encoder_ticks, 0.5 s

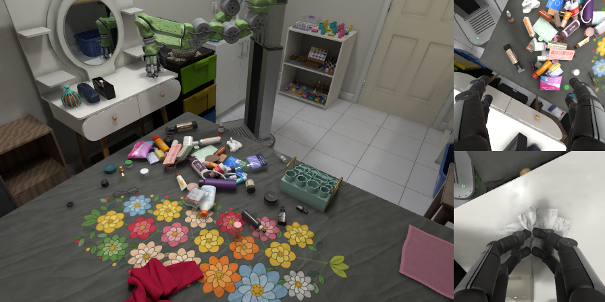R joints 3 33 20 49 135 127 123, 638 -227 265, 1 0 -100, 99 16 1, 0, tips 18 -3 146, 18 11 146, -18 10 146, -18 -5 146. L joints -2 72 16 18 60 -154 -55, 675 197 483, -15 9 -98, 50 86 0, 126, tips 18 74 147, 18 -74 147, -18 -74 147, -18 74 147. Torso joints 614. Base. Camera 937 1809 1163, -32 -72 -62, -93 38 3
2084,2427,2275,2605,3587,3491,3442,0,18,-3,146,18,11,146,-18,10,146,-18,-5,146,2024,2870,2233,2251,2728,297,1425,126,18,74,147,18,-74,147,-18,-74,147,-18,74,147,614,0,0,2048

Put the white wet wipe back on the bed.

2080,2519,2203,2535,3632,3421,3489,0,18,43,103,18,-46,83,-18,-48,83,-18,52,79,2024,2878,2220,2253,2725,301,1422,126,18,74,147,18,-74,147,-18,-74,147,-18,74,147,613,0,0,2048
